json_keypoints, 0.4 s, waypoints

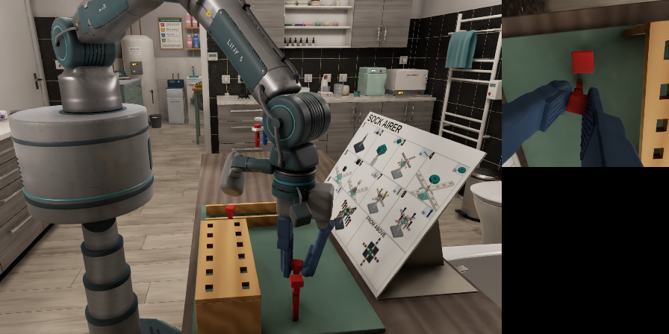R 266 -648 76, 0 0 -100, -73 69 0, 18. Base. Camera -20 -1060 413, 43 85 -31, 89 -46 -1
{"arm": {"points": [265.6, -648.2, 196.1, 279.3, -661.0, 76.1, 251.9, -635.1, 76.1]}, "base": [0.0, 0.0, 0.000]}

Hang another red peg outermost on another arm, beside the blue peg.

{"arm": {"points": [266.0, -648.0, 230.6, 273.3, -654.9, 110.6, 258.8, -641.1, 110.6]}}
